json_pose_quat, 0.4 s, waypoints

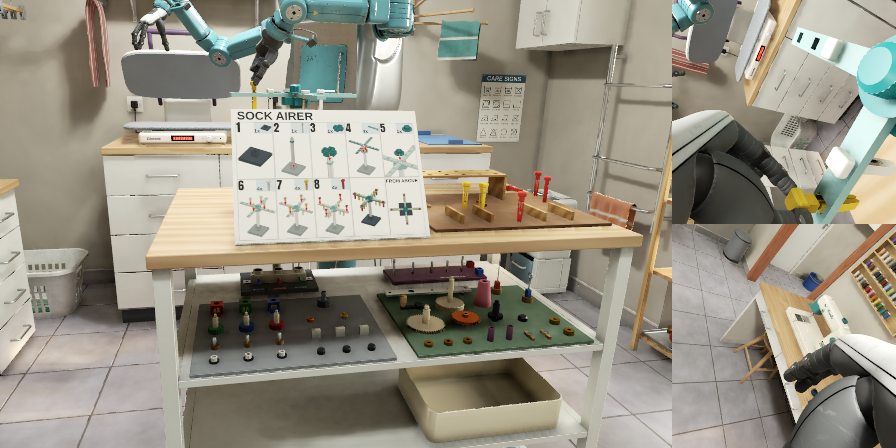R 389 -551 1311, 0 0 -100, 100 0 0, 96, tips 15 -12 123, 21 106 124, 4 106 125. L 535 97 1205, 37 -23 -90, 51 86 0, 7, tips 16 -31 124, 16 -61 125, 6 -45 62. Base. Camera 1560 1115 1208, -78 -56 -27, -59 81 2
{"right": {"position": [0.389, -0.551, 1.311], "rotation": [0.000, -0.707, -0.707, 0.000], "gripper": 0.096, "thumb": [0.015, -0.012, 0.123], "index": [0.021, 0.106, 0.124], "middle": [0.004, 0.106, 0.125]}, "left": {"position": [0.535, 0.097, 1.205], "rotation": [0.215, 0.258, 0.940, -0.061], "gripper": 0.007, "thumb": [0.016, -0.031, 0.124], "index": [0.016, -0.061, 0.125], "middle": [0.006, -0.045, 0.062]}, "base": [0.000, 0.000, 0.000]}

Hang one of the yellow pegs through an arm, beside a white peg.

{"left": {"position": [0.534, 0.098, 1.189], "rotation": [0.216, 0.258, 0.940, -0.061], "gripper": 0.000, "thumb": [0.017, -0.042, 0.121], "index": [0.017, -0.052, 0.122]}}
